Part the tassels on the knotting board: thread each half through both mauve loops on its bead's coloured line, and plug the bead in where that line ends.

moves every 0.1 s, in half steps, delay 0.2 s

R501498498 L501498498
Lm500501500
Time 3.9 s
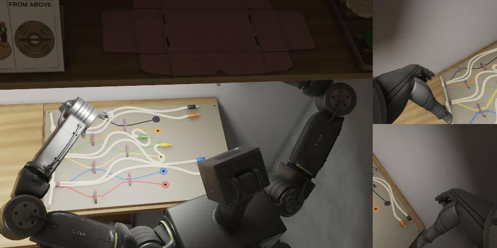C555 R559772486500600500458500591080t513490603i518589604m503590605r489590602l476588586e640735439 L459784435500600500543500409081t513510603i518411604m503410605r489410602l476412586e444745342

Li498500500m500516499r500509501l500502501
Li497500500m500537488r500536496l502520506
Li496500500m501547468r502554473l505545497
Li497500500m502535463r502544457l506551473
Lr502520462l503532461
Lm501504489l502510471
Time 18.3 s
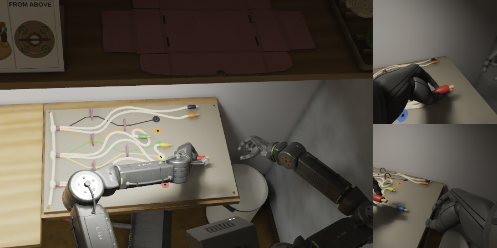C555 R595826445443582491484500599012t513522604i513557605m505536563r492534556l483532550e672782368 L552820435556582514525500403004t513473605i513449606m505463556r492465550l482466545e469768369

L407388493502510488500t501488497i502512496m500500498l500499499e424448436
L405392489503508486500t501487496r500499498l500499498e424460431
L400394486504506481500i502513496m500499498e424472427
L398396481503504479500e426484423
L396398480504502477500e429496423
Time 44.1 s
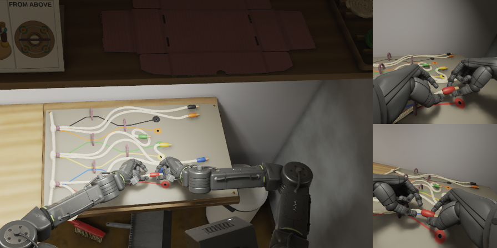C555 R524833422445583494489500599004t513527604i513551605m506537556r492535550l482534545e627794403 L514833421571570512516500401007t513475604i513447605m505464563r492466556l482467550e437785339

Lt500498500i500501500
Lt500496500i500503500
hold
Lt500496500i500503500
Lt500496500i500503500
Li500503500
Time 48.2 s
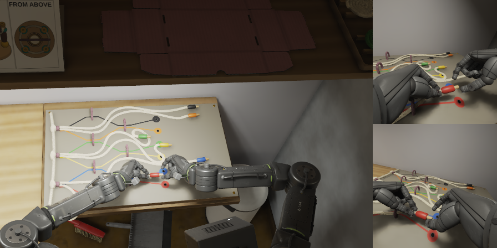C555 R532829423444583494488500599013t513522605i513558605m505536562r492534555l482533550e638790400 L514834421571570511516500401000t512467606i513454606m505462553r492464547l482465543e437785339

R622504517 L518492497522522533500e510476519
R619510522 L518492497521524535500
R618514528500498500500 L518494497521526535500
R616516532 L516494496521526535500
R615518533 L517494494523526536500
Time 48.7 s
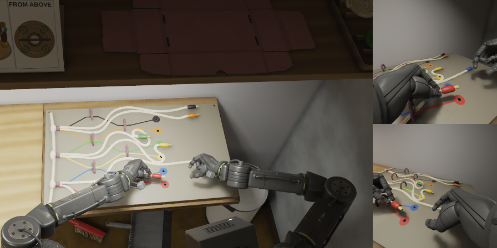C555 R559830427444582491484500599013t513522605i513558605m505536562r492534555l482533550e659786384 L517833421556582512499515401000t512467606i513454606m505462553r492464547l482465543e439781343

R603516529 L517494494524524534500
R587514525 L517496494524524534500
R562508517 L516496496522524533500
R533504510 L516496496521524535500
L516494496521524535500
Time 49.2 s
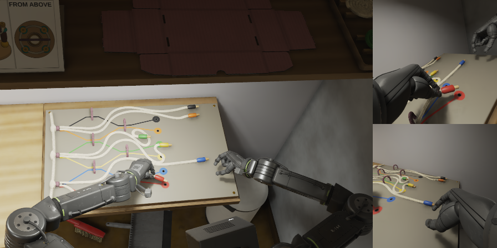C555 R578833432444582491483500599013t513522605i513558605m505536562r492534555l482533550e669783372 L520833420539590517479527406000t512467606i513454606m505462553r492464547l482465543e441778346

L517496494523526536500
L517494494524526534500
L517496494524526534500e517474519
L517496494522524533500
L517496494521524535500
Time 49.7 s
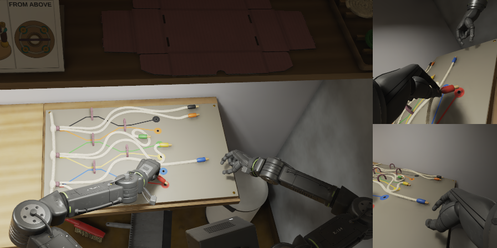C555 R581834433444582491484500599013t513522605i513558605m505536562r492534555l482533550e670782371 L523832420518594528453533418000t512467606i513454606m505462553r492464547l482465543e444774350

L516496493521524535500
L516496493521524535500
L516496493524524534500
L516498493524524534500
L516498493524526534500
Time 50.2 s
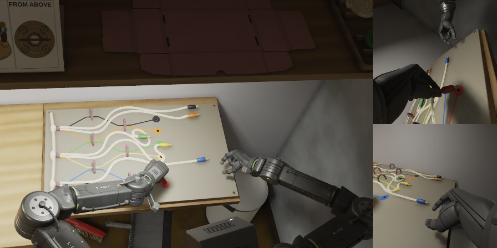C555 R581833434444582491484500599013t513522605i513558605m505536562r492534555l482533550e670783371 L526832420502592539434531431000t512467606i513454606m505462553r492464547l482465543e448769354

L516498493521526535500
L516498493521524535500
L516498493521524535500
L516498493522524533500e530474520
L516498493522524533500
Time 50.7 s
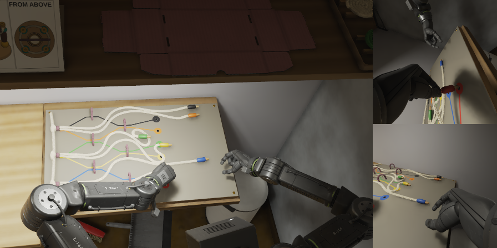C555 R581833433444582491484500599013t513522605i513558605m505536562r492534555l482533550e670783371 L529831419487582556416520450000t512467606i513454606m505462553r492464547l482465543e453765358

L515498495524524534500
L514500492523524536500
L510498494518520529500
L506498494
L502498497505506507500
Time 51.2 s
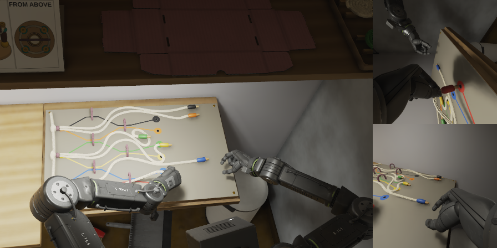C555 R581834434444582491484500599013t513522605i513558605m505536562r492534555l482533550e670782371 L532831419479568570406505467000t512467606i513454606m505462553r492464547l482465543e459760361

hold
hold
hold
hold
hold
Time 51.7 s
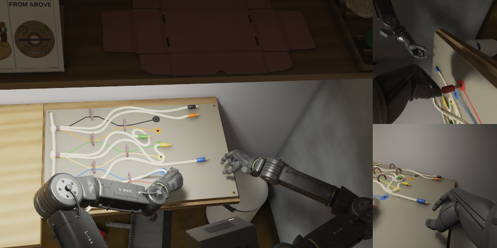C555 R581833433444582491484500599013t513522605i513558605m505536562r492534555l482533550e670782371 L532830419479566572405502470000t512467606i513454606m505462553r492464547l482465543e459759362

R496498495 L496498495
hold
hold
L497500498
hold
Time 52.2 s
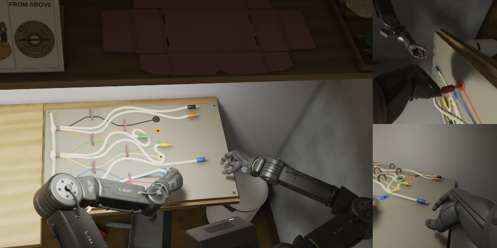C555 R580833433444582491484500599013t513522605i513558605m505536562r492534555l482533550e670782372 L532830418479566572405502470000t512467606i513454606m505462553r492464547l482465543e459759361

hold
hold
L499498497
hold
hold
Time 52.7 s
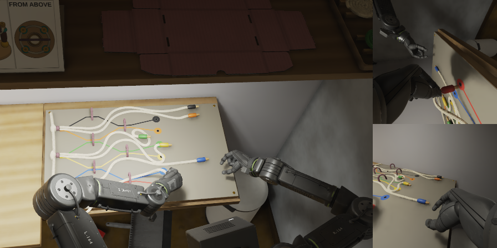C555 R580833433444582491484500599013t513522605i513558605m505536562r492534555l482533550e670782372 L532831419479566572405502470000t512467606i513454606m505462553r492464547l482465543e459760361

L500502493505500499500
L500506491509500496500
L500508488510500494500
L500510491509500496500
L500510493506500497500
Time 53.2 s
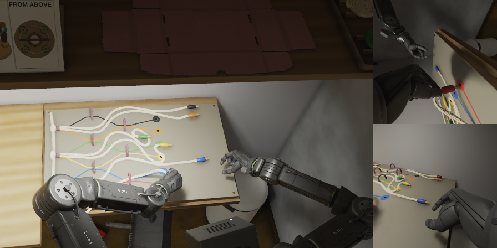C555 R580833433444582491484500599013t513522605i513558605m505536562r492534555l482533550e670782372 L532831418480564574405504470000t512467606i513454606m505462553r492464547l482465543e458763361

L500512496
L500514496
L499516497
L499520497
L497524498
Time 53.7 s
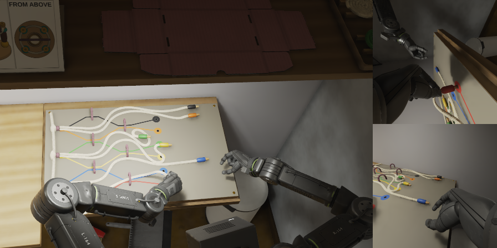C555 R580833433444582491484500599013t513522605i513558605m505536562r492534555l482533550e670782372 L532833417481562576405507470000t512467606i513454606m505462553r492464547l482465543e457767361

L497520498
hold
L497506501t505486495i502512495
Lt506485495i502512495
hold
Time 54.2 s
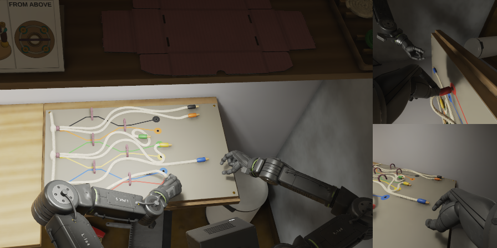C555 R580833433444582491484500599013t513522605i513558605m505536562r492534555l482533550e669783372 L532836417481562576405507470000t507462604i515460605m505462553r492464547l482465543e456770362

Lt506491498i500507497m500501501r500500501l500500501
L497500501t506493498i499505498
L498494499t505502500i498497500m500500502r500501504l501502502
L500486493t506513501i498486502m500501504r500501503l500501503
L503480483498498499500t506517500i498482501m500501505r500502506l501501506e503476499
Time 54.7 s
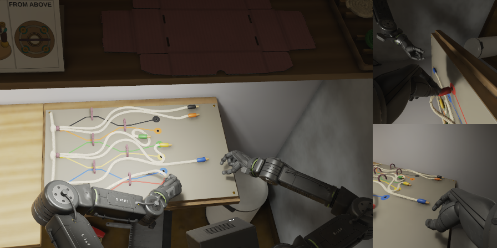C555 R580833433444582491484500599013t513522605i513558605m505536562r492534555l482533550e669783372 L532836417481562576405507470000t507462604i515461604m505462554r492464549l482466544e456770362

L506476478495494497500t506517500m500500505r500500503
L508474477486484492500t502509500m500500505r500500503
L508474486477476487500t500503500m500500502r500500502
L508474493473470482500m500500501
L507476500470468480500m500501501
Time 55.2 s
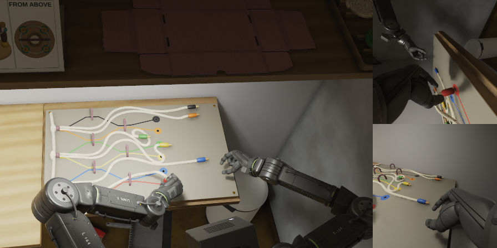C555 R580833433444582491484500599013t513522605i513558605m505536562r492534555l482533550e670782372 L533833414479566572407508465013t513479605i513444605m505463561r492466554l482467550e458765362

L505476503470466480500t500499500
L504478505470466480500
L504478505471466481500e520470505
L506480506471466481500
L504482505471466481500
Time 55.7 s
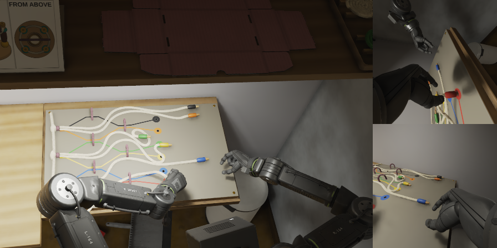C555 R580833433444582491484500599013t513522605i513558605m505536562r492534555l482533550e670783372 L534829414474582551418510443013t513479605i513443605m505463562r492466555l482467550e461759363

L504484505472466480500
L502486504473466478500
L502488504475466474500
L501492505477464475500
L501496505478464474500
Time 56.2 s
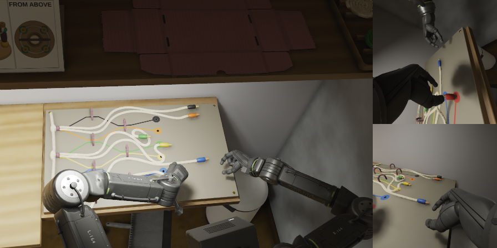C555 R580833433444582491484500599013t513522605i513558605m505536562r492534555l482533550e670783372 L536826414478593528436507424012t513478605i513443605m505463562r492466555l482467550e464757364

L501500505481464473500e496514502
L501502503484464472500
L501504503486464471500
L499508502486464471500
L499510502489464471500
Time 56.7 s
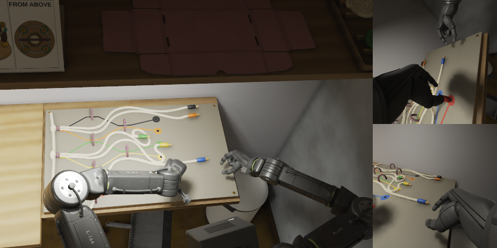C555 R580833433444582491484500599013t513522605i513558605m505536562r492534555l482533550e670783372 L537826415493599509461506408012t513478605i513443605m505463562r492466555l482467550e463760364

L499514502492462470500
L499516502495462469500
L499520502495462469500e487540499
L499520502495462469500e491538500
L500522500495462469500
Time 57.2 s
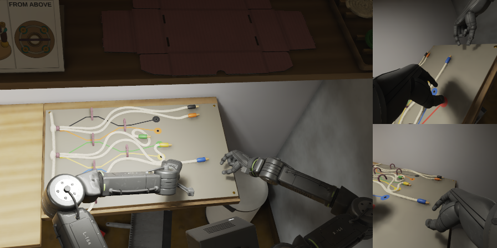C555 R580833433444582491484500599013t513522605i513558605m505536562r492534555l482533550e670783372 L537829416513599503487505401012t513478605i513443605m505463562r492466555l482467550e460767364

L500524500495462469500
L500530500494466474500
L498534499496474479500
L499536497498484487500
L499536497500492493500
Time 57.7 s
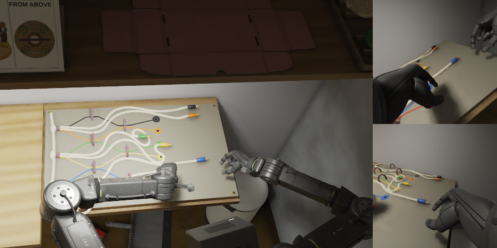C555 R580833433444582491484500599013t513522605i513558605m505536562r492534555l482533550e670783372 L538834417531595505513501401012t513478605i513443605m505463562r492466555l482467550e459776364

L499532497
L499528497
L499526497
L499526497r500500501e505510503
L499530497
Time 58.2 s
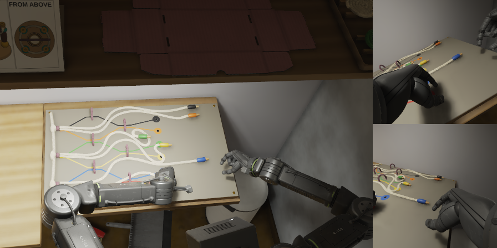C555 R580833433444582491484500599013t513522605i513558605m505536562r492534555l482533550e670783372 L538840417533594506516501401012t513478605i513443605m505463562r492466555l482467550e458781364

L499528497
L499528497
hold
L501524498r500500502
Lm500500501
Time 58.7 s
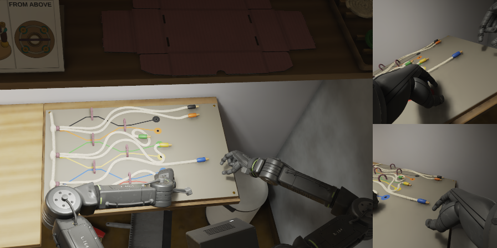C555 R580833433444582491484500599013t513522605i513558605m505536562r492534555l482533550e669783372 L538842417532594507517502401012t513478605i513443605m505464562r492467554l482467550e459782364

Lr500499503
Lm499499502
R500500504 L502518497
R505492524 L501500498
R512484548 L502474501r500498504
R521472576e485488526 L504442509496500491500
R526464596499500502500 L509416524499496486500
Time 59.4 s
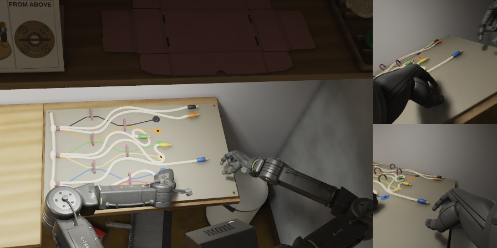C555 R581833435444582491483500599013t513522605i513558605m505536562r492534555l482533550e669783373 L538841417532594507517502401012t513478605i513443605m505463563r491467555l482467550e459781364

R527460594 L523412548503492479500
R523464580 L538430570504488472500m500500499r500500499e527486518
R514476552 L550464591506486469500e547510531
R507486527 L555494601508484470500
L551512592508486474500r500501499
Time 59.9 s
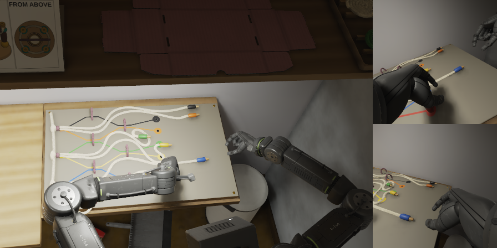C555 R586827452443582490483501599013t513522605i513558605m505536562r492534555l482533550e665781379 L542828426543590509521500402013t513478605i513443605m505463563r492465558l482467550e462777366

L542516575506490481500
L527512545r500501499
L512508523504496493500r500500499
hold
hold
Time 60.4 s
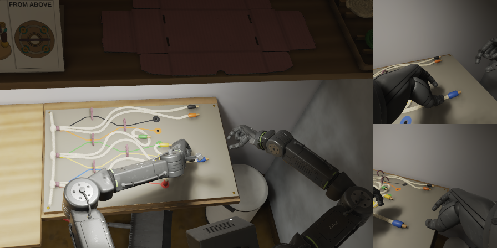C555 R586826455443582490483500599013t513522605i513558605m505536562r492534555l482533550e664782379 L552829442554583515528499404013t513478605i513443605m505463562r492466556l482467550e471783371

hold
L513516501500502500500
L527534506500506500500
L536548509
L536550509502504501500
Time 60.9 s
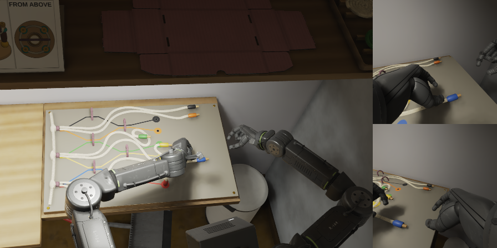C555 R586826455443582490483500599013t513522605i513558605m505536562r492534555l482533550e664782379 L553831443555582516529500404013t513478605i513443605m505463562r492466556l482467550e473785372

L527546506e536524509
L520538502502498501500e528522504
L510534499500494500500e523520504
L505532499500492500500
hold
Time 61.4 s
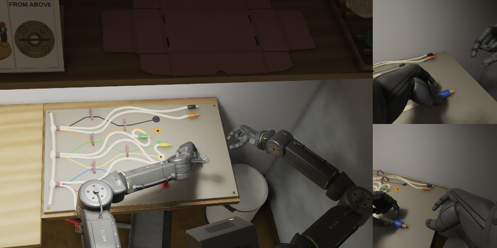C555 R586826455443582490483500599013t513522605i513558605m505536562r492534555l482533550e664781379 L559841445555582516527500404013t513478605i513443605m505463562r492466556l482467550e480790373

L501512498
hold
Lt500497500i500502500m501500500
Lt500495500i500505500
hold
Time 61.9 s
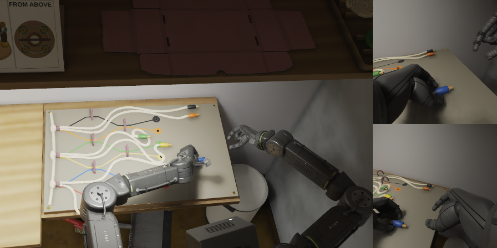C555 R586826455443582490483500599013t513522605i513558605m505536562r492534555l482533550e664781379 L559844445554582517530500405012t513478605i513443605m505463562r492466556l482467550e481793373

Lt499495500i500505500
Lt499495500i500505500
Lt499497500i500505500
Lt499495498i500504498r500500499
L499500497t499491497i501508497m500500497r500500497l500500498
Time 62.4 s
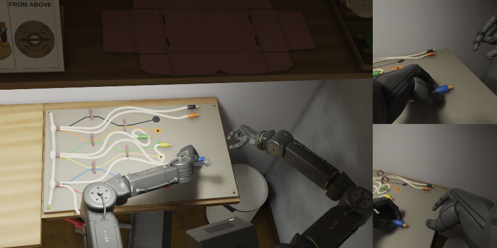C555 R586826455443582490483500599013t513522605i513558605m505536562r492534555l482533550e664781379 L560844445554582517530500405006t514474605i513448606m506463562r492466556l482467550e481793373

Lt500491497i501507497
Li501508498l500500498
Li501507498m500500497r500500498l500500498
Lt499494499i501505499r500500498
Lm500500497r500500498l500499498
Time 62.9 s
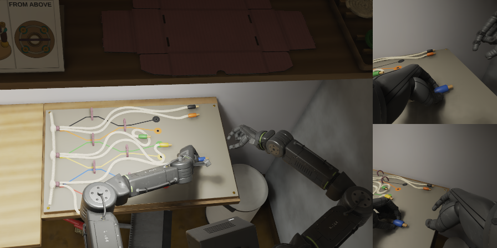C555 R586826455443582490483500599013t513522605i513558605m505536562r492534555l482533550e664781379 L560844445554582517530500405004t514473605i513449605m506463559r492466553l482467548e481793373

Lm500500499r500499498
Lr500499499
L497488498
L492470498
L485448494501502498500
L476430489501504498500
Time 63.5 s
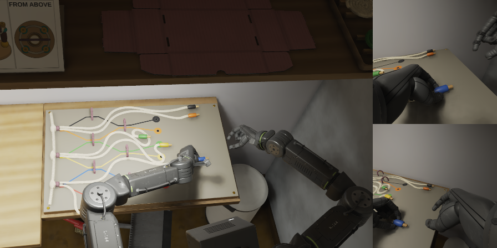C555 R586826455443582490483500599013t513522605i513558605m505536562r492534555l482533550e664781379 L559843445554582517530500405005t513473605i513448606m506463557r492465551l482466545e480792373

L464414482500506500500e453446489
L452396475500510500500e442428485
Re498498503 L441384471501514498500t502493498i501507498e429418475
L434378467501516498500t502492498i501508498m500500499r500500499
L427374467501514494500t501491497i501509497l500500499
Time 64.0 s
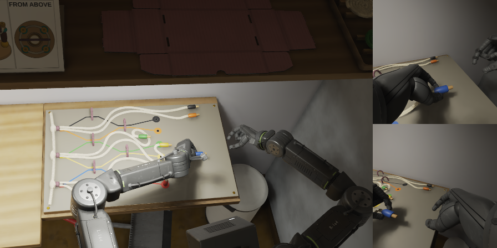C555 R586826455443582490483500599013t513522605i513558605m505536562r492534555l482533550e664782379 L553827442555582515526500404005t513473605i513448606m506463557r492465551l482466545e470781371

L419378468500512491500t500490497i501510497m500500498r500499498
L414382469501510487500t501489496i502511496m500500498l500500498
L407386472503508483500t501488496m500500498r500499498l500499498e422462435
L402390474503506479500m500499498e423468429
L397392475504504477500
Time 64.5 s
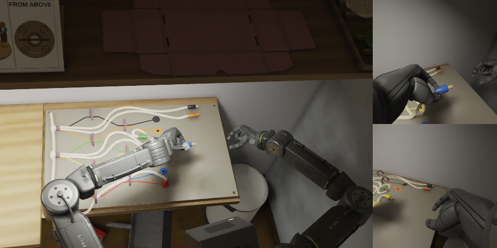C555 R586826455443582490483500599013t513522605i513558605m505536562r492534555l482533550e664781379 L537801436562578511518500402004t513473605i513449605m506463554r492464548l482465543e454769360

L394394476505502475500
L391398477505500475500
L388404475504496477500
L383410475503494479500
L377418473504490481500
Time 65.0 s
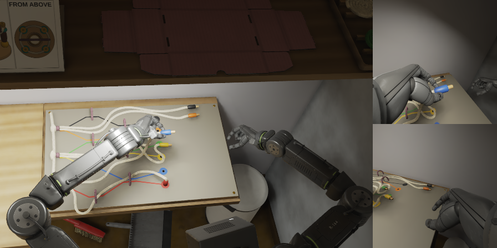C555 R586826455443582490483500599013t513522605i513558605m505536562r492534555l482533550e664781379 L516780431574566513517501401004t513473604i514449605m506462553r492464548l482465543e441766344

L373426471504488481500e459504426
L369436471503484486500e464502426
L366446472502480488500t502490497i501509497r500499499e468502427
L363454470502476492500t501494498i500506498
L360462471501472494500t501495499i500505499m500501502r500501501l501501501
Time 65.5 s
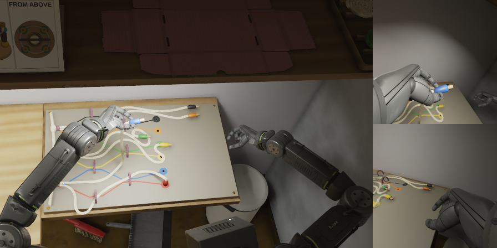C555 R586826455443582490483500599013t513522605i513558605m505536562r492534555l482533550e664781379 L493766427579558521525500403004t513473604i514449605m506462553r492464548l482465543e432767329

L360470471502468497500r500501502l501501502
L359480472501466498500t501493498i501507498m500501502r500501502
L358488474500464500500t500494498i501507498m500500502r500500502
L357498476496462502500l500500501
L357510480494460503500t500493498i501507498e493500457
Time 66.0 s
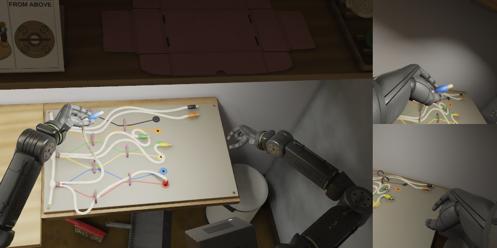C555 R586826455443582490483500599013t513522605i513558605m505536562r492534555l482533550e664781379 L464759422575554538544501410004t514473605i513449606m506463555r492465549l482466544e428768316

R501500498 L360520482493458505500t500491498i501508498m500500499r500500499
L363530486492456507500i502509497l500500499
L365538490490454510500t501490497i502510497m500500498r499500498
L367548491489454512500t501489497i502512496m500500498l500499498
L372558494489454512500i501511496r500499498
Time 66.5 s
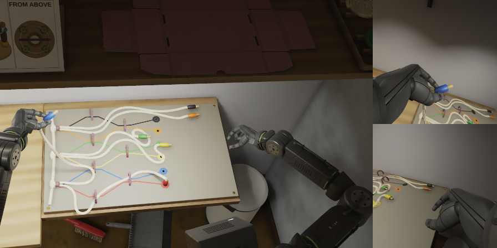C555 R586826454443582490483500599013t513522605i513558605m505536562r492534555l482533550e664781379 L432763418558559556570498429004t514473605i514449606m506463555r492465549l482466544e427769308

L377568494487456511500
L382576493486458513500
L389586492484462512500
L397594492484466512500
R487498495 L406606490482470511500e501512514
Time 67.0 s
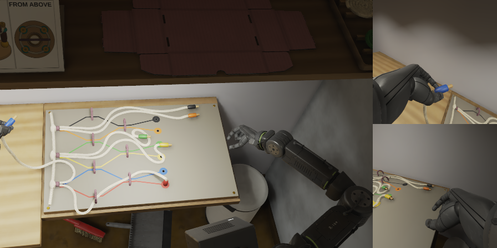C555 R586826455443582490483500599013t513522605i513558605m505536562r492534555l482533550e664781379 L409775418538567564587498450004t514473605i513449605m506463553r492464547l482465543e427772307

R463494488 L415614491481476510500e503510515
R431492479 L432624491482482508500e502516517
R403488472 L446630494482488508500
R387486468 L472634496484496507500
R379484466 L504634500487508506500
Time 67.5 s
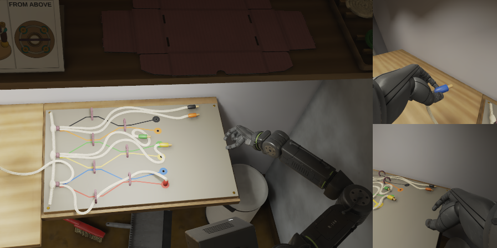C555 R579825453443582490483500599013t513522605i513558605m505536562r492534555l482533550e662781383 L390798416522577560594499466004t514473605i513449605m506463553r492464547l482465543e427775310

R377484465 L543624506493520505500
R378486463 L576606511495534504500t500491498i501507498
R376490464502502501500e425508559 L595584515499542502500t500494499i500505499m499500501r500501501l500501501
R376494466e412506561 L604562516500548500500i501505499r500501502
R374498470 L603542517500550500500t501492498i501507498m500500502l500501502
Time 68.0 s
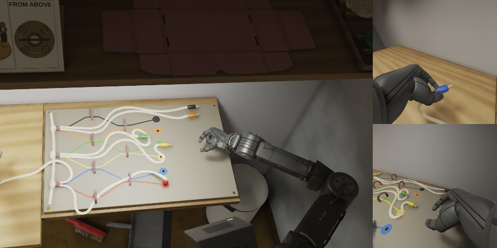C555 R552822445444582490484500599013t513522605i513558605m505536562r492534555l482533550e650782394 L397825417527582551589500454005t514473605i513449606m506463554r492464547l482465543e427781311

R375502472 L599528515500552500500t501492497i502509497m500500501l501500501
R375504472 L597518516500552500500t501491497i502510497e503508518
R376510475 L597512516500552500500t500490497i501510497m500500499r499499499l500499499e504506521
R376512475 L594508517500552500500t500488496i501511496m500499498e506508526
R375516477 L594504517500552500500r500499498e507512527
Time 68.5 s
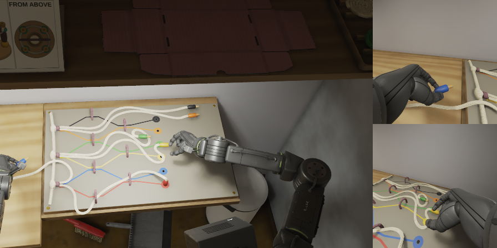C555 R529823440444582491484500599013t513522605i513558605m505536562r492534555l482533550e629785404 L415832420541582540570500428004t514473605i514449606m505463555r492465549l482466545e427783313

R377516478 L596504518501552498500l500500499e509516537
R377520478 L598506517501550498500t501489497
R385524480 L597510516501548498500
R395528482e391520498 L591512515502542501500
R408532484e401520492 L584516514502536501500t501490497i502509497
